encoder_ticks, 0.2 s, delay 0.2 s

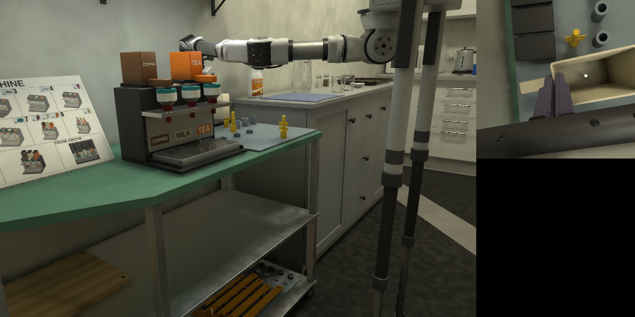R joints -38 88 79 48 75 89 71, 918 72 957, 6 -43 -90, -99 -15 1, 2. Torso joints 649. Base. Camera -147 1172 1103, 61 -74 -27, -78 -63 -3
1619,3046,2944,2595,2901,3059,2851,2,649,0,0,2048

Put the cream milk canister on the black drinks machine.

1516,3081,2937,2793,2914,2991,2551,0,649,0,0,2048
